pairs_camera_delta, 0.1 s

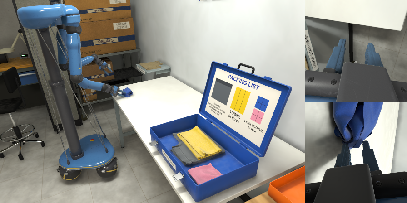R -286 -74 2080, 77 26 58, 41 -90 -14, 26. L -466 -314 2284, 62 65 44, -76 64 13, 41. Base. Camera 850, -7 -90 -43

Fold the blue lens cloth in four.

R: position x=+5 y=-2 z=+3 | L: position x=+0 y=+0 z=+0 | base forward=+0 left=+0 turn_left=+0.0
